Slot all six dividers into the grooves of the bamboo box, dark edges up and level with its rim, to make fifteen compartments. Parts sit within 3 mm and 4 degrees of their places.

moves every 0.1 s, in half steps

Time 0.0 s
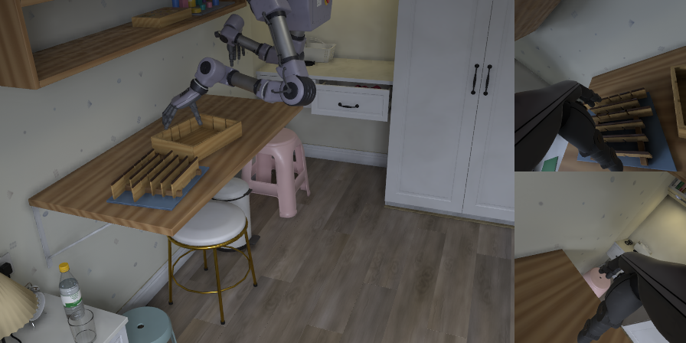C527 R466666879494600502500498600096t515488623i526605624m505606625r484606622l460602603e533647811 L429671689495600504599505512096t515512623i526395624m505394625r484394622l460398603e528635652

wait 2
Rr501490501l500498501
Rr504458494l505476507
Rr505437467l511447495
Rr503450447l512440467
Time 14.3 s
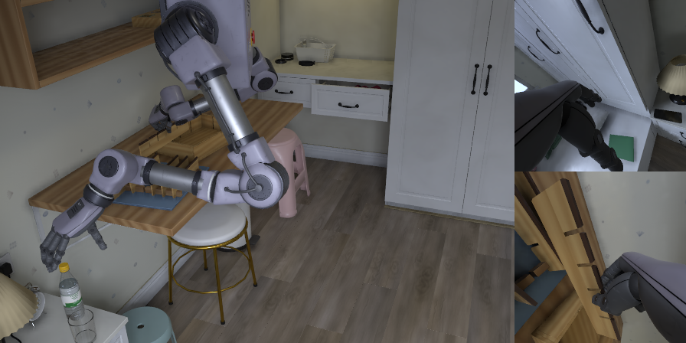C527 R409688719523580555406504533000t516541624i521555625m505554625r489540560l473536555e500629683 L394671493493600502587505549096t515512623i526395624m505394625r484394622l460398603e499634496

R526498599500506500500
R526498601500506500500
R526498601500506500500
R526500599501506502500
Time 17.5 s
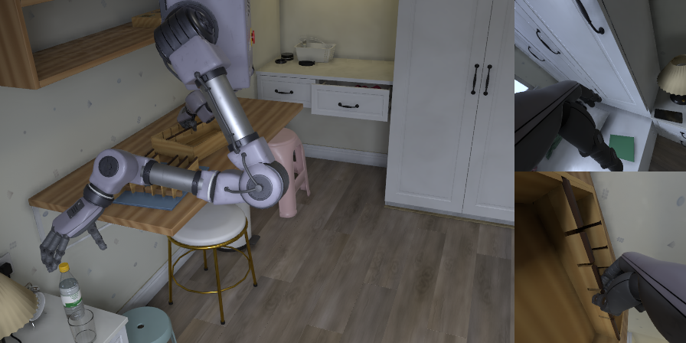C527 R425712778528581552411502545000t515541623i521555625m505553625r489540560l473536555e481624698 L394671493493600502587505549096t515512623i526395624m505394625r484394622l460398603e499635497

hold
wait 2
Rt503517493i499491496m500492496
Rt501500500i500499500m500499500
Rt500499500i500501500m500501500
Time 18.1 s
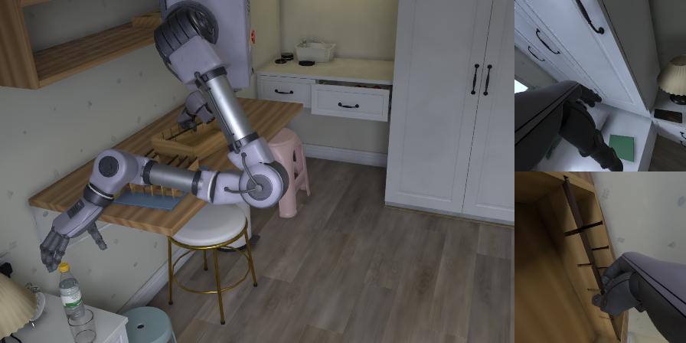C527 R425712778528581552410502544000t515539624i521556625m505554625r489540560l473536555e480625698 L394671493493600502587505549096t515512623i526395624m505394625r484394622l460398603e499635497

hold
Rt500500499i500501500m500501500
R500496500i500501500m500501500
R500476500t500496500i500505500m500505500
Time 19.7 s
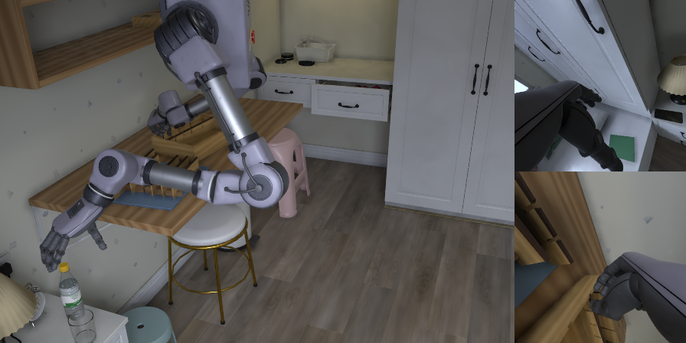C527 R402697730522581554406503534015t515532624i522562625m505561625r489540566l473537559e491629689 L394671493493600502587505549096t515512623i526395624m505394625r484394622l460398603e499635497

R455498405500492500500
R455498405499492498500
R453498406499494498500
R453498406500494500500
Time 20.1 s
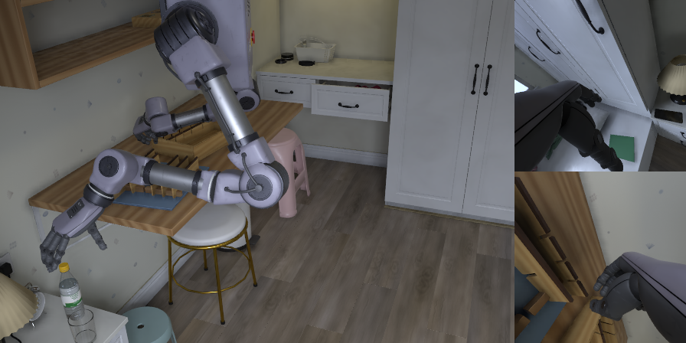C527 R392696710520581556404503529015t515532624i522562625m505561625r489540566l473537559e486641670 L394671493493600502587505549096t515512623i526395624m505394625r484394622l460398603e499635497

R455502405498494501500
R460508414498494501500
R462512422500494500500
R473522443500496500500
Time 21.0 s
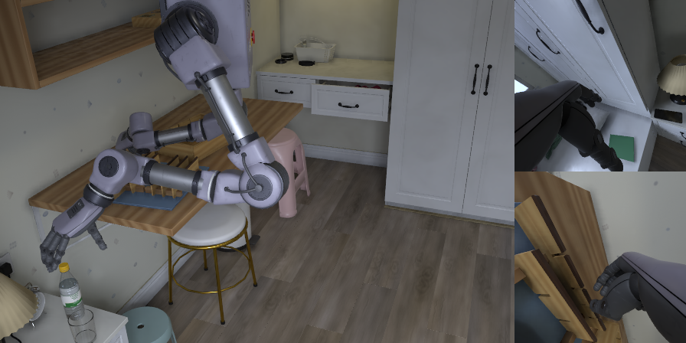C527 R382702688517581556403503524015t515532624i522562625m505561625r489540566l473537559e476649644 L394671493493600502587505549096t515512623i526395624m505394625r484394622l460398603e499635497

hold
hold
R501500502
hold
R501500502
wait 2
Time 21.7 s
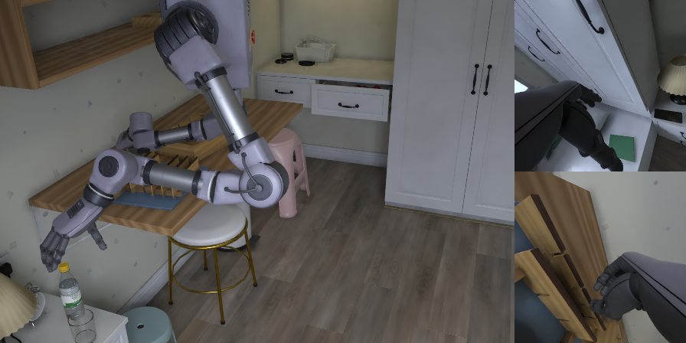C527 R382702689517581556403503524015t515532624i522562625m505561625r489540566l473537559e476649645 L394671493493600502587505549096t515512623i526395624m505394625r484394622l460398603e499635497

R500512500
R500526500499500498500
R498532501
R498532501
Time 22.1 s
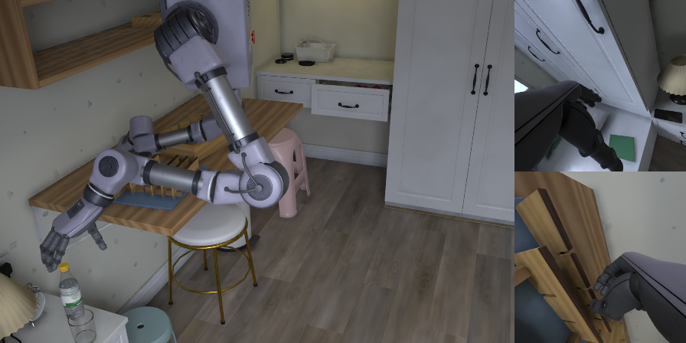C527 R382706689517581556403504524015t515532624i522562625m505561625r489540566l473537559e475649645 L394671493493600502587505549096t515512623i526395624m505394625r484394622l460398603e499635497

R500532500499500498500
R499528498
R497516499
hold
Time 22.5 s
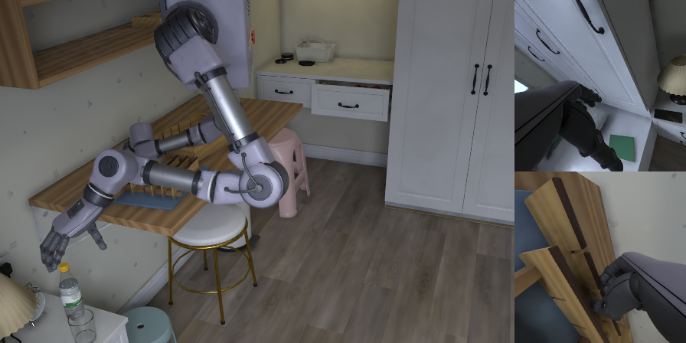C527 R382711689518581556403505524015t515532624i522562625m505561625r489540566l473537559e473649645 L394671493493600502587505549096t515512623i526395624m505394625r484394622l460398603e499635497

hold
hold
Rt500502500i500499500m500499500
Rt500505500i500495500m500495500
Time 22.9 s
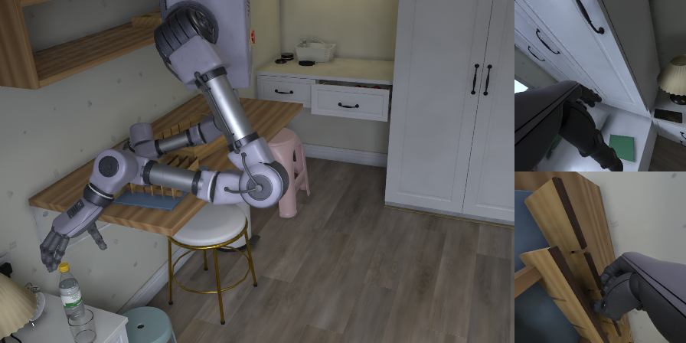C527 R381712689518581556403505524015t515532624i522562625m505561625r489540566l473537559e473649645 L394671493493600502587505549096t515512623i526395624m505394625r484394622l460398603e499635497

Rt500505500
Rt500505500i500495500m500495500
Rt500505500i500495500m500495500
Rt500505500i500495500m500495500
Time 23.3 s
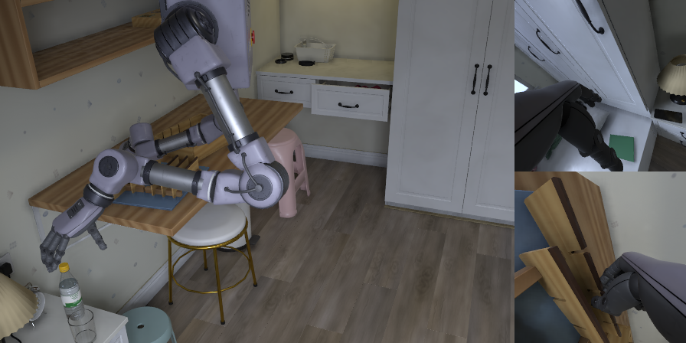C527 R381712689518581556403505524003t515538625i521556626m505555625r489540566l473537559e473649645 L394671493493600502587505549096t515512623i526395624m505394625r484394622l460398603e499635497

Rt500501500i500499500m500499500
R500502500t501514494i499494497m500495496r500501499l500500499
Rt503527487i499487494m500489493r500500497l500500497
Rt505534482i499483492m500485491
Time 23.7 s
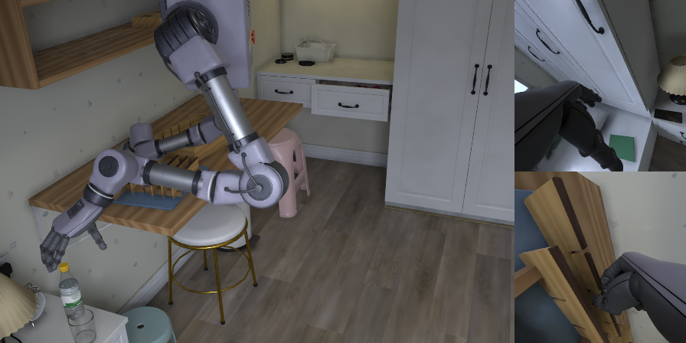C527 R381712689518581556403505524000t515540624i521555625m505554625r489540565l473537558e473649645 L394671493493600502587505549096t515512623i526395624m505394625r484394622l460398603e499635497

Rt505532483i499483492r500500497l500500497
Ri499482492m500484491r500500497l500500498
Rt506531484l500499498
hold
hold
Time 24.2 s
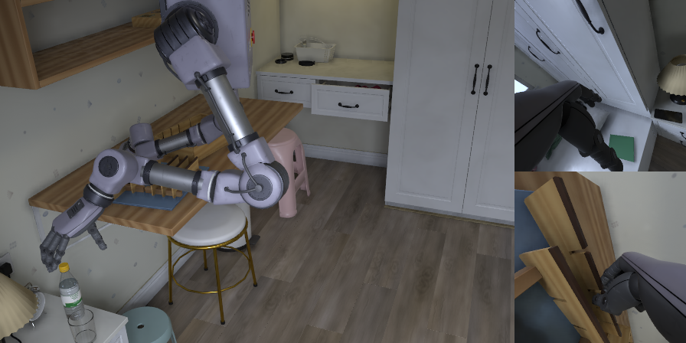C527 R381712689518581556403505524000t515541624i521555625m505554625r489540561l473537554e473649645 L394671493493600502587505549096t515512623i526395624m505394625r484394622l460398603e499635497

hold
hold
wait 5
R500476500
R500448500
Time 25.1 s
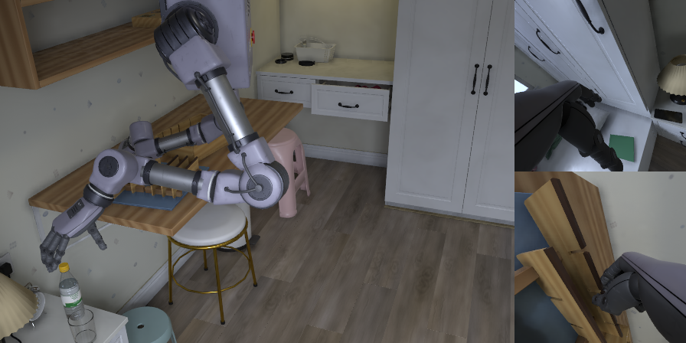C527 R381708689518581556403505524000t515541624i521555625m505554625r489540561l473536554e473649645 L394671493493600502587505549096t515512623i526395624m505394625r484394622l460398603e499635497

R501422502
R501412502
R500418500
R500438500
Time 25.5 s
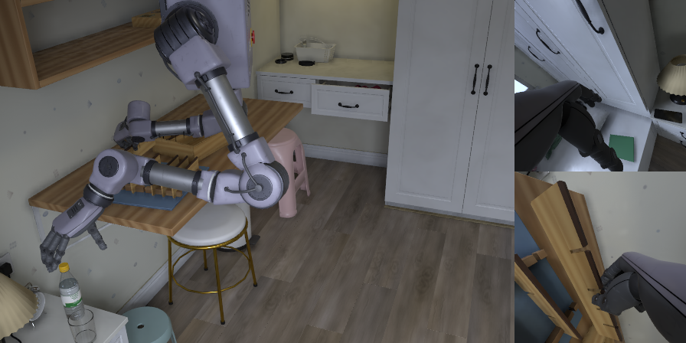C527 R381691689518581556403505524000t516540624i521555625m505553624r489540561l473536554e476649645 L394671493493600502587505549096t515512623i526395624m505394625r484394622l460398603e499635497

R500464500
hold
hold
hold
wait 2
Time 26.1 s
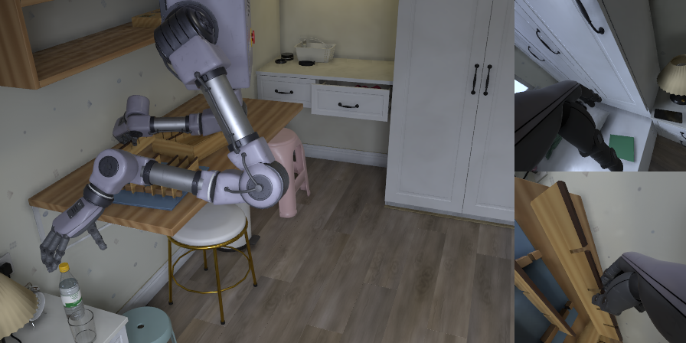C527 R382688689518581556403505524000t516540624i521555625m505553624r489540561l473536554e476649645 L394671493493600502587505549096t515512623i526395624m505394625r484394622l460398603e499635497

B498497501
B494493504
B490488507
B485484509
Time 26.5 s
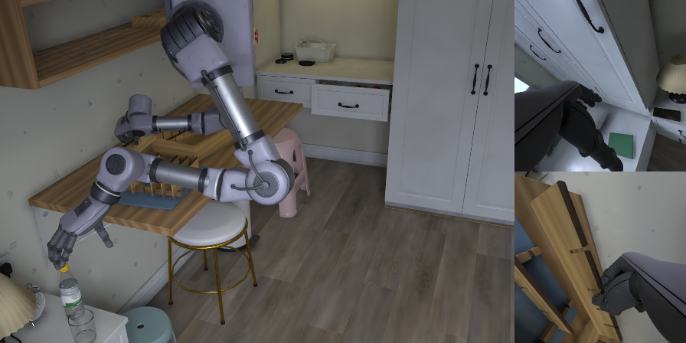C527 R383688691517581556403505522000t516540624i521555625m505553624r489540561l473536554e477649648 L398671495493600502586505550096t515512623i526395624m505394625r484394622l460398603e503635500

B481480512
B478475515
B474470517
B471466519
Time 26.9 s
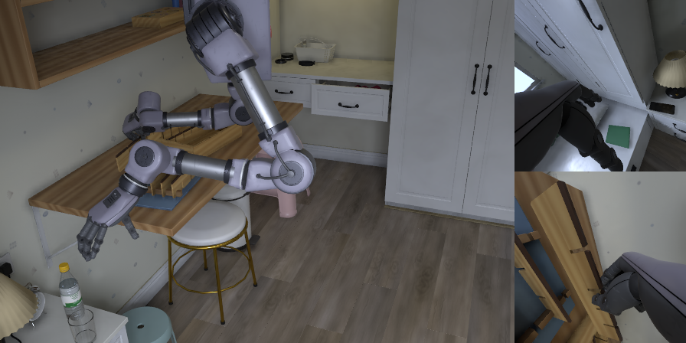C527 R389688698515581557402505518000t516540624i521555625m505553624r489540561l473536554e484649658 L412671504493600502584505554096t515512623i526395624m505394625r484394622l460398603e516635511

B468463521
B465460523
B462456525
B460453527
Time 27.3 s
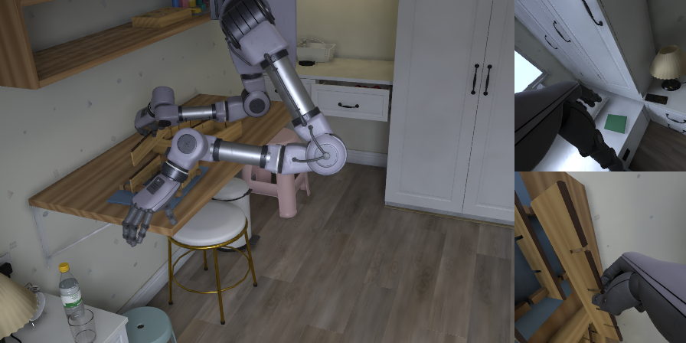C527 R396688708511581558401505512000t516540624i521555625m505553624r489540561l473536554e494649676 L431671515493600501580505559096t515512623i526395624m505394625r484394622l460398603e536635531

B458451528
B455448530
B455448530
B454445531
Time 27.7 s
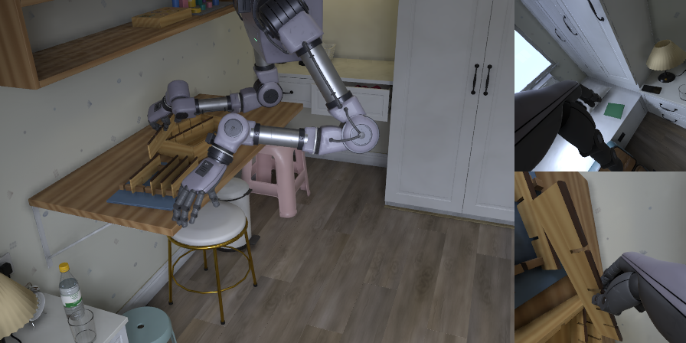C527 R405688725505581559400505502000t516541624i521555625m505553624r489540561l473536554e505649700 L460671537493600501574505567096t515512623i526395624m505394625r484394622l460398603e560635559

B453445531
B452444531
B452444532
B452444532
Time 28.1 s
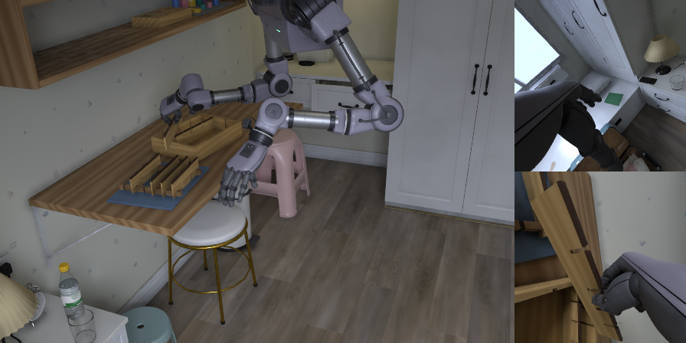C527 R413688742500581559400505492000t516541624i521555625m505553624r489540561l473536554e515649726 L485671560493600500567505574096t515512623i526395624m505394625r484394622l460398603e582635592

B454446531
B455447530
R497500499498500501500 B456448530
B457450529
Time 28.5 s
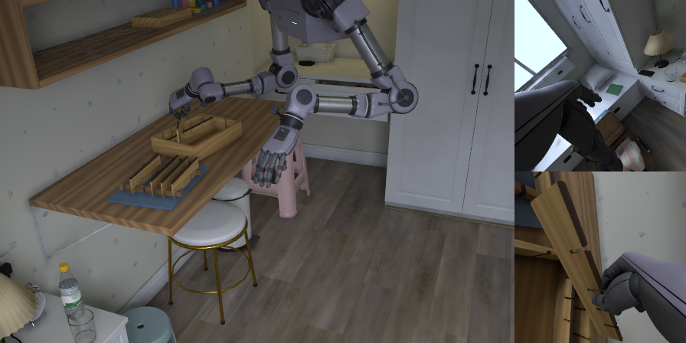C527 R417688757495581559401505484000t516541624i521555625m505553624r489540561l473536554e521649753 L505671581493600499561505579096t515512623i526395624m505394625r484394622l460398603e601635625

B460453527
B462456525
B465459523
B467463521
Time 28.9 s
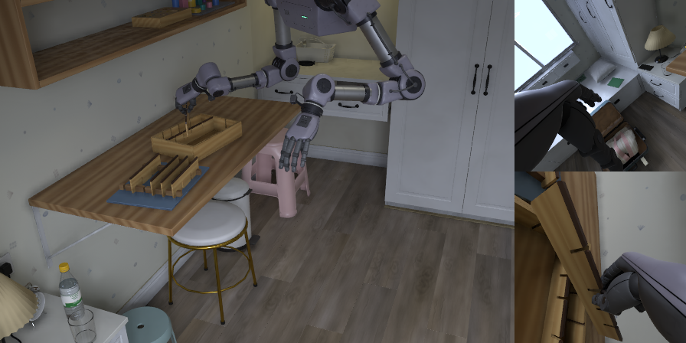C527 R422688773490581558403505476000t516541624i521555625m505553624r489540561l473536554e525649776 L524671606493600499554505584096t515512623i526395624m505394625r484394622l460398603e614635654

B471467519
B474470517
B477474515
B481479512
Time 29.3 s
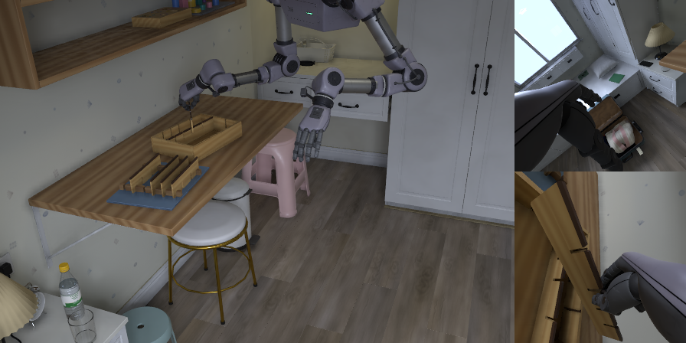C527 R423688782487581557404505471000t516541624i521555625m505553624r489540561l473536554e526649791 L533671620493600498550505587096t515512623i526395624m505394625r484394622l460398603e622635675

B485484510
B490488507
B494493504
hold
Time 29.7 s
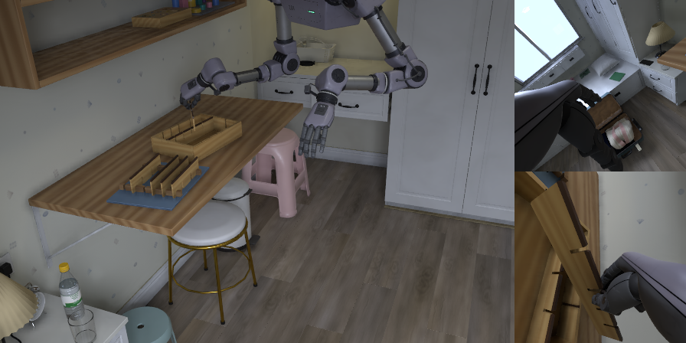C527 R424688786486581557405505469000t516541624i521555625m505553624r489540561l473536554e527649798 L537671625493600498548505588096t515512623i526395624m505394625r484394622l460398603e625635684

hold
hold
hold
hold
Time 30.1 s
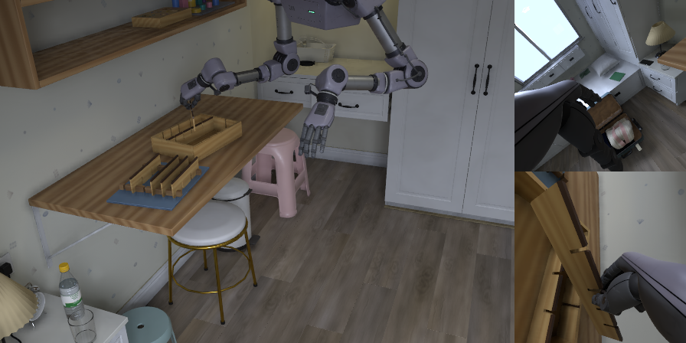C527 R424688785486581557405505469000t516541624i521555625m505553624r489540561l473536554e527649798 L537671625493600498548505588096t515512623i526395624m505394625r484394622l460398603e625635683

hold
R500500500500498500500
R501500497500492500500
R504500494500484500500
R508498491498474501500
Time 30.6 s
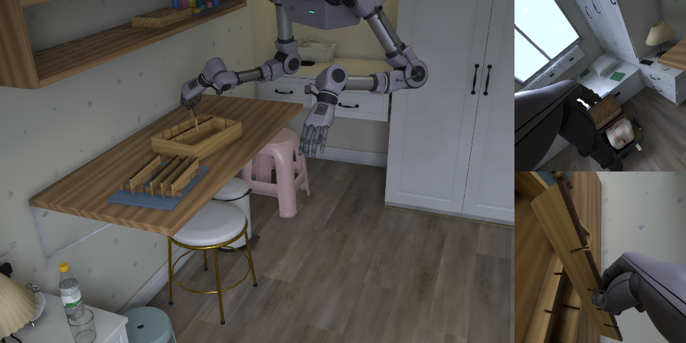C527 R424688784481581555408505461000t516541624i521555625m505553624r489540561l473536554e528649799 L537671625493600498548505588096t515512623i526395624m505394625r484394622l460398603e625635684

R510500491498468501500
R510500491500464500500
R509500489499462498500
R509500489499462498500
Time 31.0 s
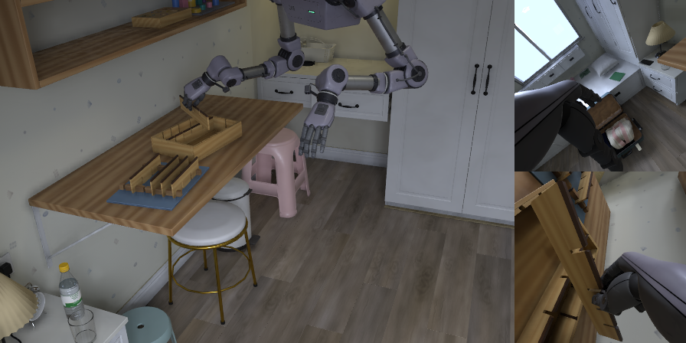C527 R426688782468581548422505438000t516541624i521555625m505553624r489540561l473536554e532647806 L537671625493600498548505588096t515512623i526395624m505394625r484394622l460398603e625635684

R510500491498462501500
R510500491498462501500
R508498491499462498500
R507498489499462498500
